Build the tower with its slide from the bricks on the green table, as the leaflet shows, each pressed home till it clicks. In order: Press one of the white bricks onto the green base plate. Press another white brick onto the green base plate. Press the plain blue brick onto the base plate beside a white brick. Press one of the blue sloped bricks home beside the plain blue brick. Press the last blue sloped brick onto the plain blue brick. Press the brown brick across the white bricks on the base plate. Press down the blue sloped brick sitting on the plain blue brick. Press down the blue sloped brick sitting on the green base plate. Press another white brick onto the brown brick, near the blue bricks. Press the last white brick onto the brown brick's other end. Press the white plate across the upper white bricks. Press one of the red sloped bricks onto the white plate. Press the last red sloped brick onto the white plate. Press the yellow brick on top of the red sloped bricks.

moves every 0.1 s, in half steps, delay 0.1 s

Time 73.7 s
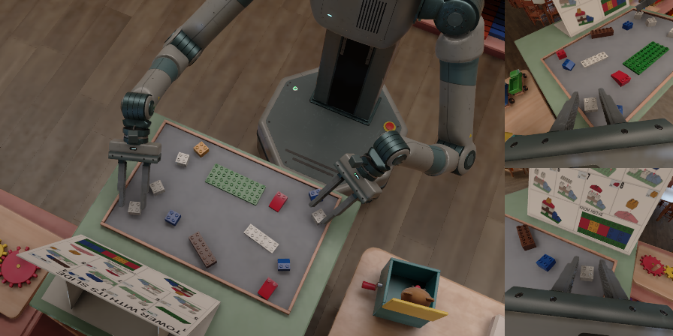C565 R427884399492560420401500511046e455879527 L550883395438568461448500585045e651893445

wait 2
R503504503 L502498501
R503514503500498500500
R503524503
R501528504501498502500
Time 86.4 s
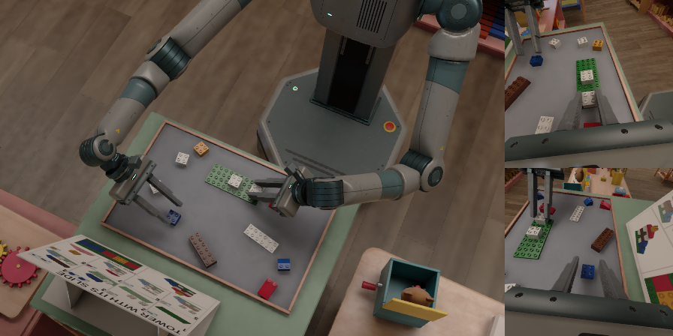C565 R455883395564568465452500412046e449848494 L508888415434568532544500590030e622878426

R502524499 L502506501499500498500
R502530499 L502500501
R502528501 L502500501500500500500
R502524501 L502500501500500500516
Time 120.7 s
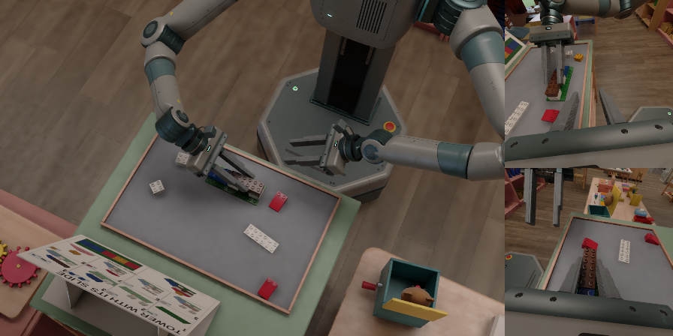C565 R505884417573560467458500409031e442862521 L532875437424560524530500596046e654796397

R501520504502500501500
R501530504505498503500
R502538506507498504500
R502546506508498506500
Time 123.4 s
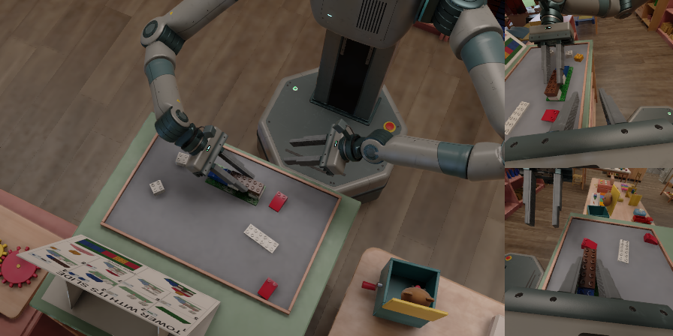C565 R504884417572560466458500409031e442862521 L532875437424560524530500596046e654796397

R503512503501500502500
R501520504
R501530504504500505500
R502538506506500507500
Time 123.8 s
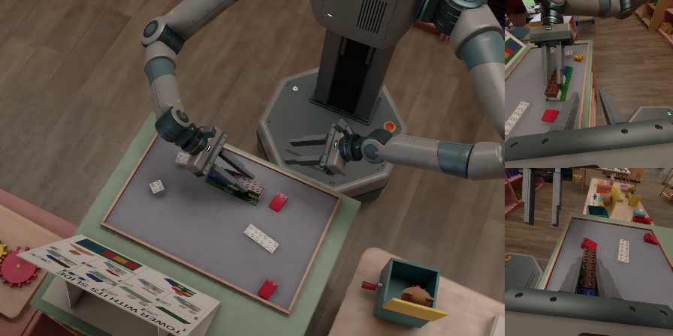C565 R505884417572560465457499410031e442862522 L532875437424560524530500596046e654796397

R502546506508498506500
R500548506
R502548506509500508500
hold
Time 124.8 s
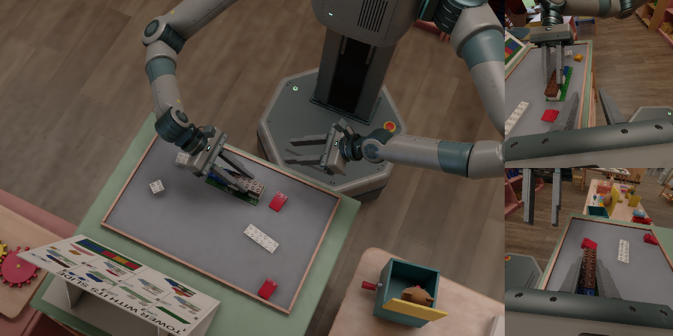C565 R505884417573559465458500409031e443863522 L532875438424560524530500596046e654796396

R502494501
R502492501501500504500
hold
R501494504
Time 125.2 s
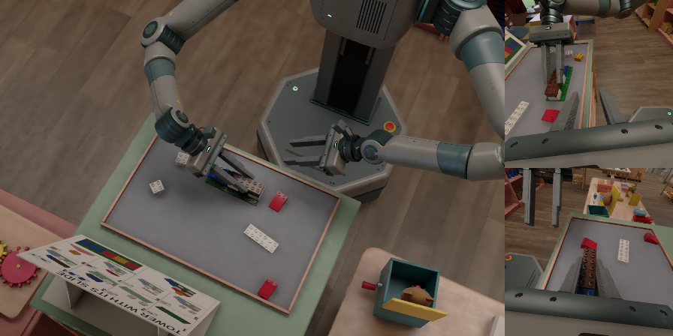C565 R505884416572560466458500409031e442862521 L531875437424560524530500596046e654795397

hold
hold
hold
hold
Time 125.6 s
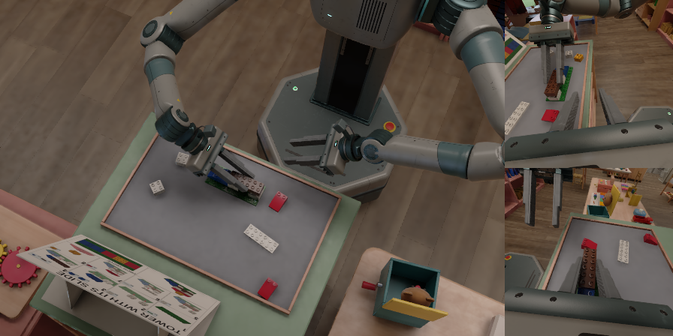C565 R504883417572560466458500409031e442862521 L532875437424560524530500596046e654795397

R500498500
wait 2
R501500502
R501502502
R501504502
R501506502
R501510502
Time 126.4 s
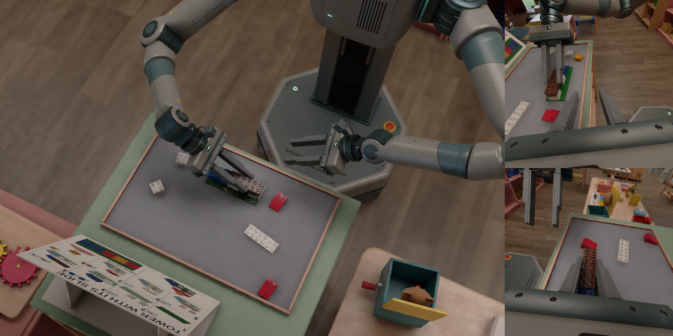C565 R504884417572560466458500409031e442862521 L532875437424560524530500596046e654796397

R502512501
R501520502503500503500
R501530504505500505500
R501538504506500507500
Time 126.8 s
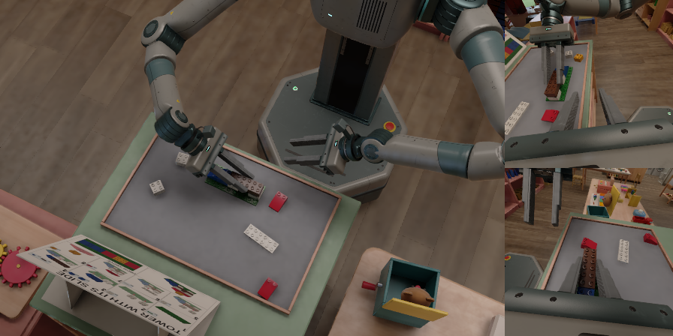C565 R504884417573560466458499409031e442862522 L532875438424560524530500596046e654796397

R502546506509500508500
R502548506
hold
hold
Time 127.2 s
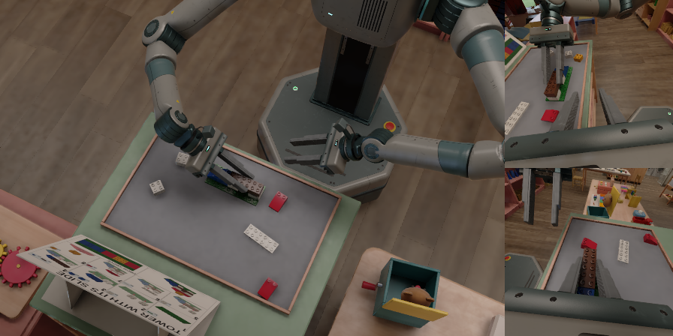C565 R504884417573559466458500409031e442862521 L532875438424560524530500596046e654796396

R501524504506500507500
R502504501504502505500
R502496501
R502494501
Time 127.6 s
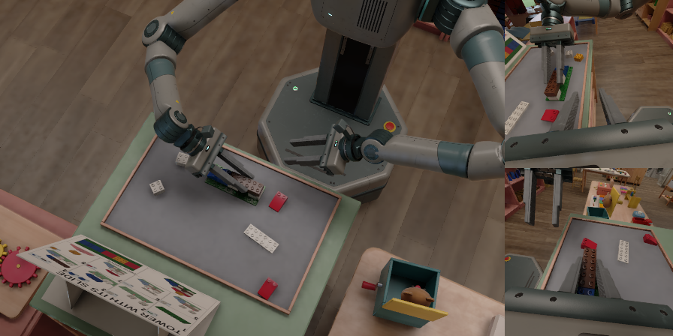C565 R504884417573558465458500409031e443863522 L532875437424560524530500596046e654796396

R502492501
hold
hold
hold
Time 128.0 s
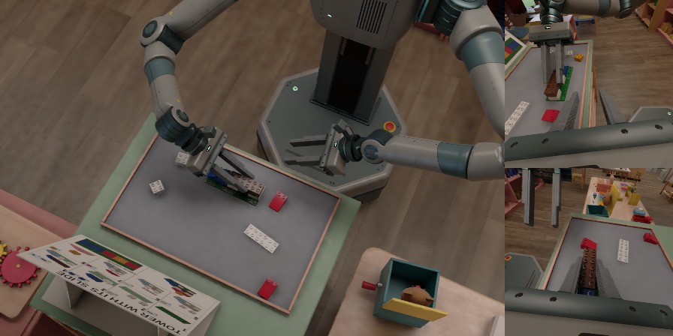C565 R505883417572561466457500410031e442861521 L532875437424560524530500596046e654795397

R501498502
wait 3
R500498500
hold
hold
R501500502
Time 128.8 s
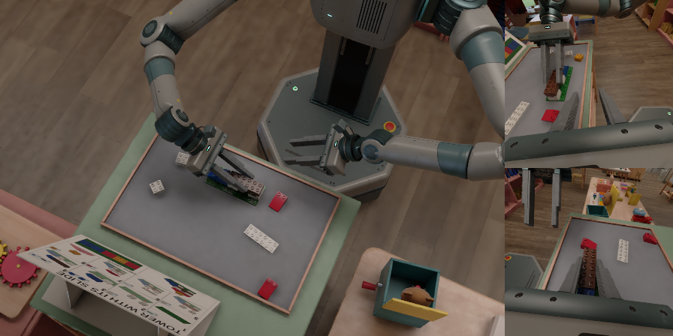C565 R504883416572560466457500410031e442861521 L532875437424560524530500596046e654796397

R501502502
R501506502
R501508502
R501510502
R501516502501500502500
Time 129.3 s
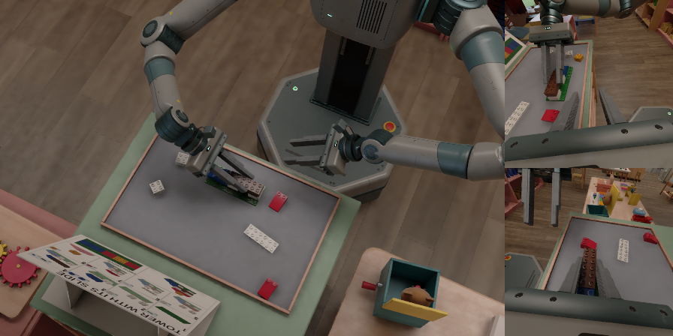C565 R504884416572560466457500410031e442862522 L532875437424560524530500596046e654796397

R501524504503500503500
R501534504505500505500
R502544506508498506500
R502548506509498508500
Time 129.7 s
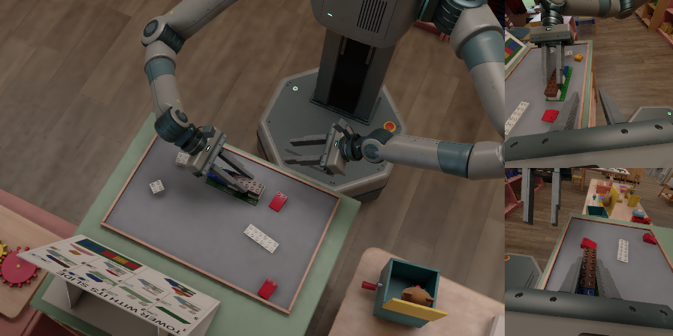C565 R504884416573559465457499410031e442862522 L532875438424560524530500596046e654796396

hold
hold
R502548506512500511500
hold
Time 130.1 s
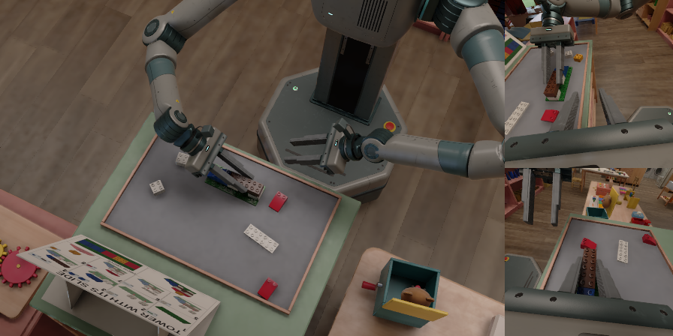C565 R504884417573558464457499410031e443863522 L532875438424560524530500596046e654796396

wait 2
R501524504509500508500
R501504502506500507500
R502496501505500505500
R502492501
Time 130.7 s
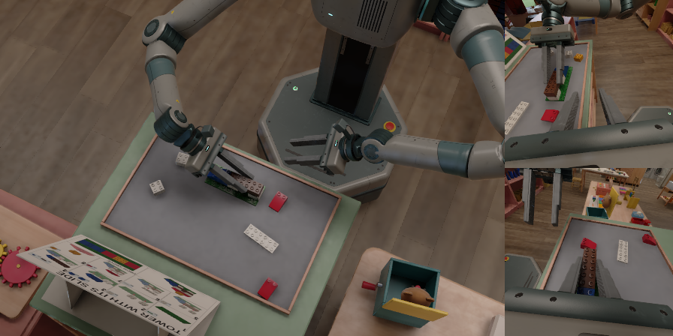C565 R504884416573558465457499410031e442863522 L532875437424560524530500596046e654796396

hold
hold
hold
hold
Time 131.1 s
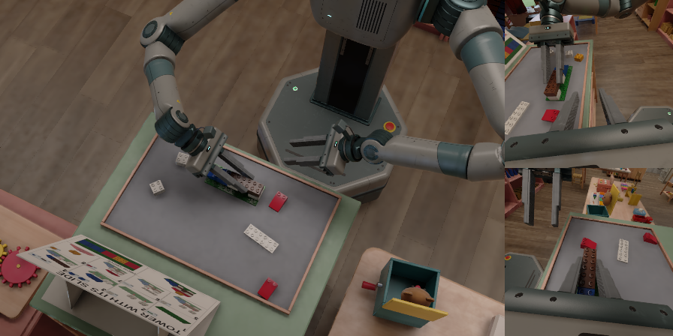C565 R504884416572560466457500410031e442861521 L532875437424560524530500596046e654795397

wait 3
R502498499
hold
R502498499501500502500
hold
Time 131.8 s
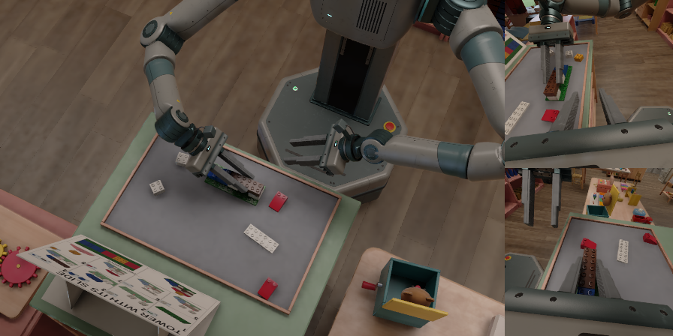C565 R504883416572560466457500410031e442861521 L532875437424560524530500596046e654796397

R501500502
R501504502
R501506502
R501510502
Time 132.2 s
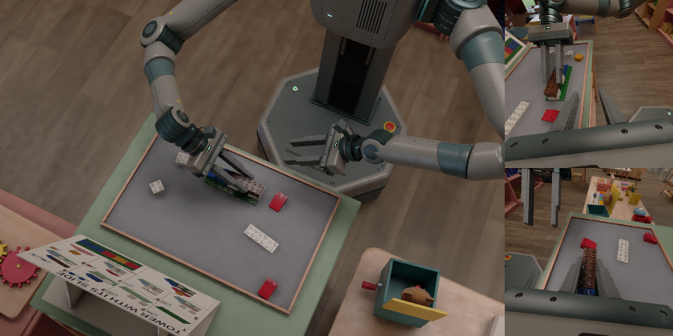C565 R504884416572561466457500410031e442861521 L532875437424560524530500596046e654796397

R501512502
R501520502503500503500
R501530504505500505500
R503538503509500508500
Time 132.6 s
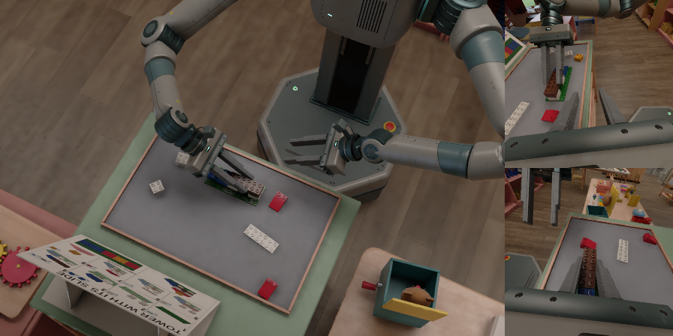C565 R504884416572560465457499410031e442862522 L532875438424560524530500596046e654796397

R502546506
R502548506
hold
R502548506511500509500
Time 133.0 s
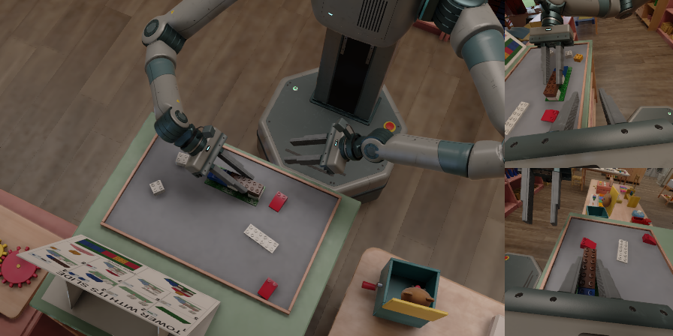C565 R504884416573559465457499410031e442862522 L532875438424560524530500596046e654796396

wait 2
R503524503509500508500
R501504502506500507500
R501496502
R502492501
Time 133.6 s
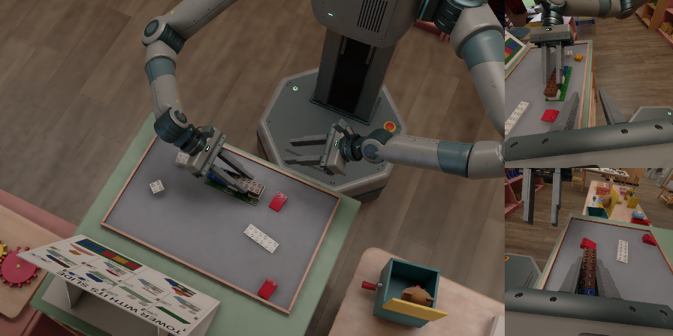C565 R504884416573558465458499409031e442863522 L532875437424560524530500596046e654796396

hold
hold
hold
hold
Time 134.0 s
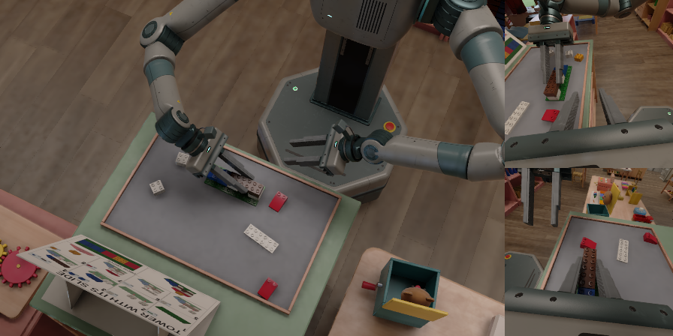C565 R504884416571561466458500409031e442861521 L532875437424560524530500596046e654795397

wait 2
R500498500
hold
R502498499
R502498499
R502500499
hold
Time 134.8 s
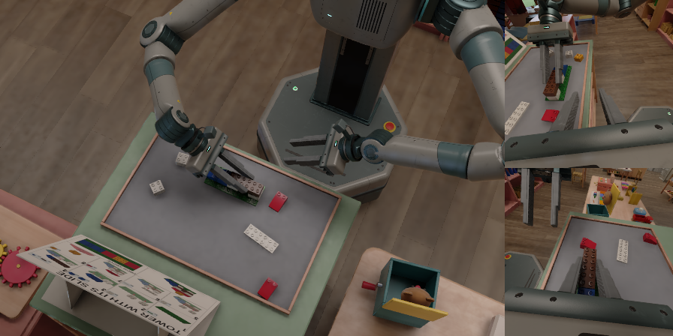C565 R504883416571561466458500409031e442861520 L532875437424560524530500596046e654796397

R501504502
R501506502
R501508502
R501512502
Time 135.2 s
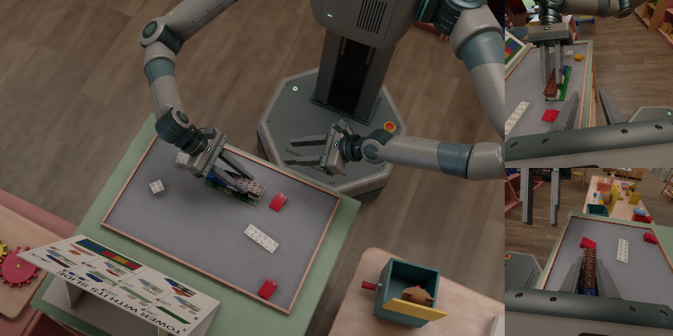C565 R504884416572561466458500409031e442861520 L532875437424560524530500596046e654796397

R501520504503500503500
R501530504505498505500
R502538506508498506500
R502546506510498507500
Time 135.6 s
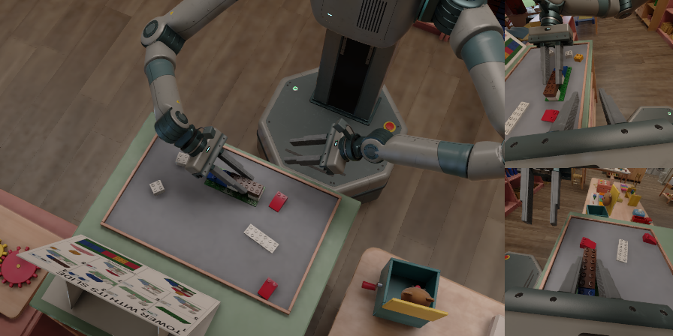C565 R504884416572560466458499409031e442862521 L532875438424560524530500596046e654796397

R502548506
R502548506511500509500
hold
hold
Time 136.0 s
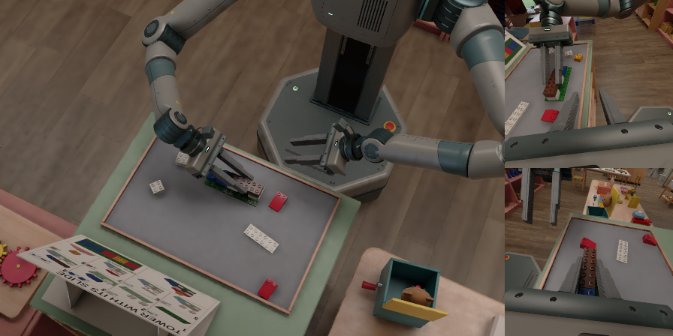C565 R504884416573559465458498409031e443862521 L532875438424560524530500596046e654796396

hold
R501524504509500508500
R501504502506500507500
R501496502505500505500
R501492502
hold
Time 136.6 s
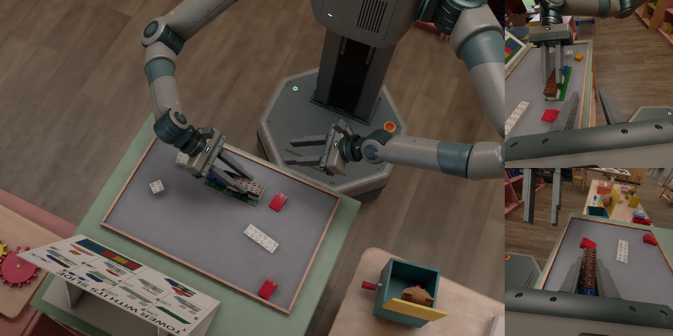C565 R504884416573560466458499409031e442861520 L531875437424560524530500596046e654795397

hold
R503494503
hold
hold
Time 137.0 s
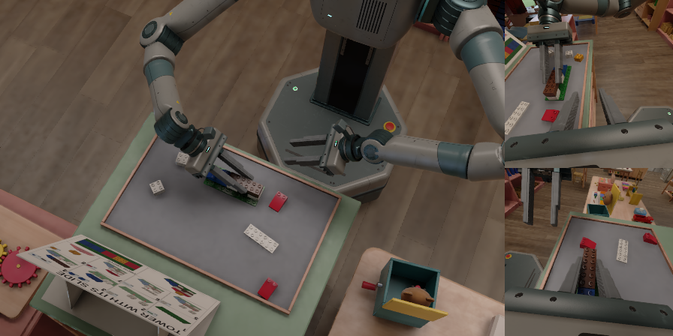C565 R504883416572561467458500409031e442861520 L532875437424560524530500596046e654795397

hold
R502500501
R501504502
R501508502
R501510502501500502500
hold
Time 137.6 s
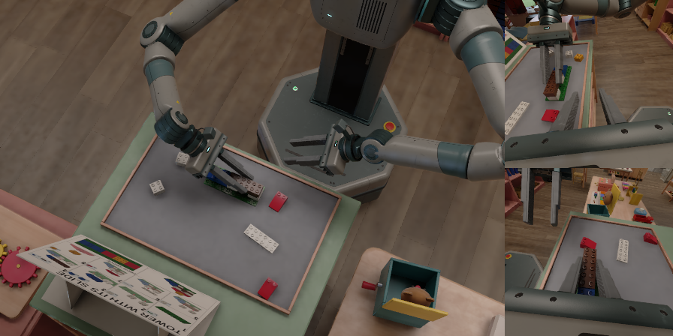C565 R504884416572561467458500409031e442861520 L532875437424560524530500596046e654796397

R501508502503502503500
R500510500
R500510500505504503500
hold
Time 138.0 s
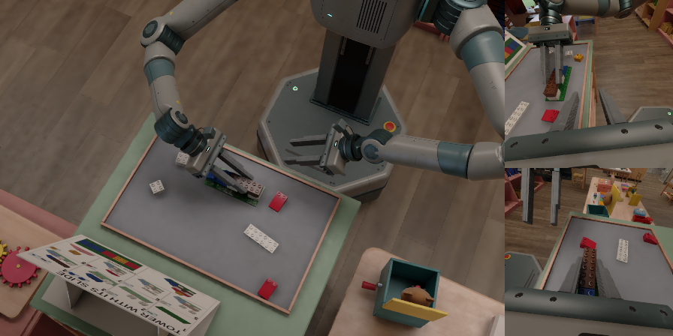C565 R504884416572560466458499409031e442861521 L532875437424560524530500596046e654796397

R500512500503504503500
hold
R500512500
hold
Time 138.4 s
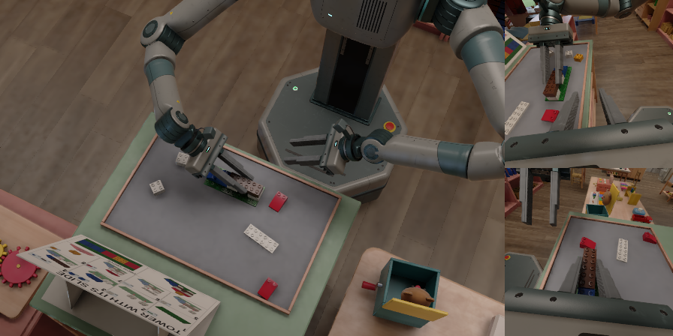C565 R504885416571561466457500410031e442861521 L532875437424560524530500596046e654796397

hold
R501514502503500503500
R501524504
R502534506505500505500
R500540506506500507500
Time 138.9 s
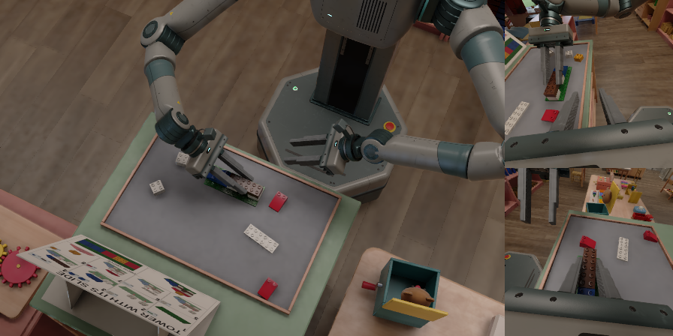C565 R504885416571561466457500410031e442861521 L532875437424560524530500596046e654795397

R500542506
hold
hold
R502530506505500505500
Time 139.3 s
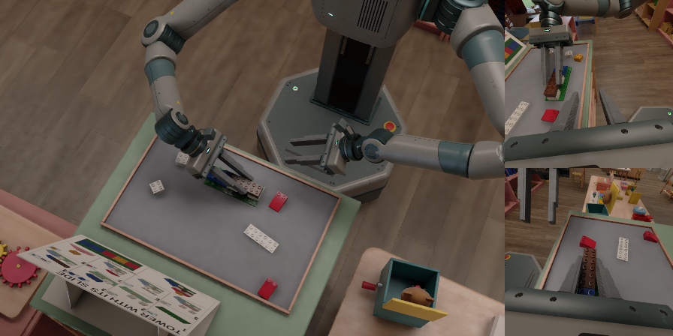C565 R504885416572561466457500410031e442861520 L532875438424560524530500596046e654796396

R501518504503500503500
R501508504502500501500
R501500502500500500515
hold
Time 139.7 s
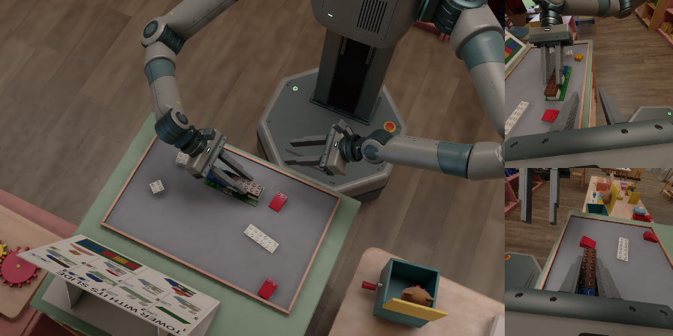C565 R504885416572561466457500410031e442862521 L532875437424560524530500596046e654796396

hold
hold
R501492502
R501486502
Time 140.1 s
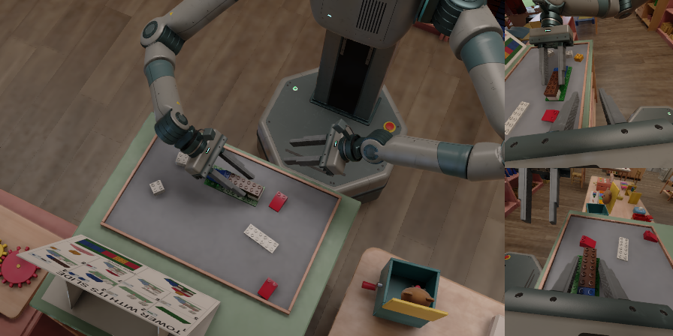C565 R504885416572561466457500410046e442862521 L531875437424560524530500596046e654795397

R501478502
R497470503e498494492
R491464507501500502500e496490493
R482464511501500504500
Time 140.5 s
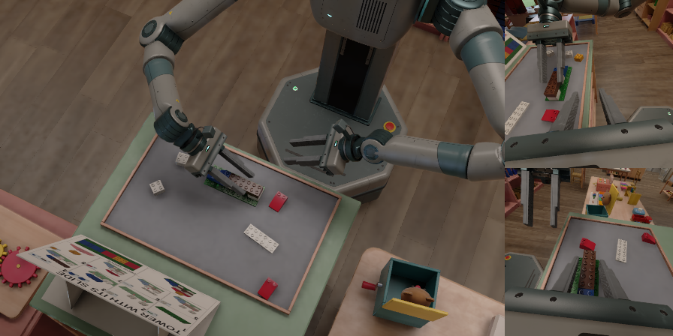C565 R503882416572561466457500410046e441861521 L532875437424560524530500596046e654796397

R471466516502500506460
R460476522502500506460
R451486526504500507463
R449496527504500507500
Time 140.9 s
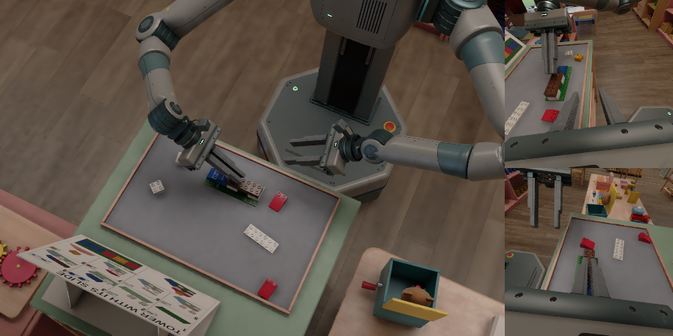C565 R499877418570563466457500410001e439858522 L532875437424560524530500596046e654796397

R455502523504500507500
R468510518
R479516512501500504500
R490518507
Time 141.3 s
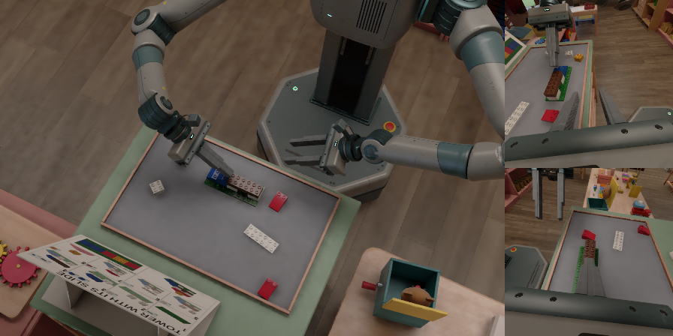C565 R491878422568566468457500410000e436855525 L531875437424560524530500596046e654796397

R497520503501500502500
R501518502
R502518501502500501500
R501520504503500503500
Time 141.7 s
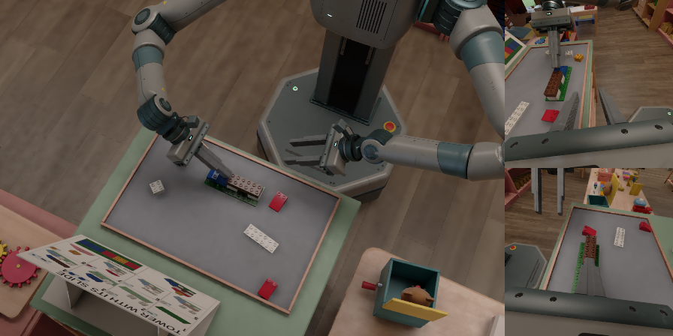C565 R491881422567567468457500410000e436855526 L532875437424560524530500596046e654796397

R501526504
hold
R501526504505500503500
hold
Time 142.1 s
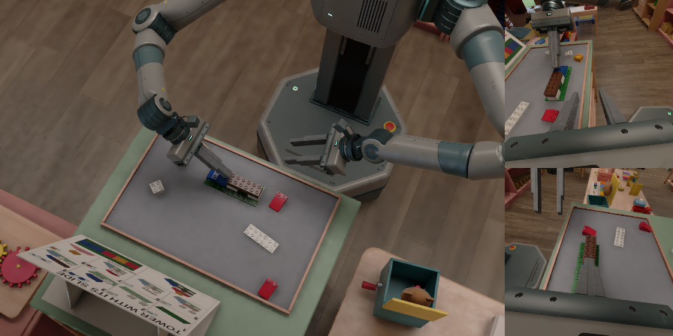C565 R491881422567567467457499410000e436855526 L532875438424560524530500596046e654796397

hold
hold
R501534504506498507500
R500538506
R500540506
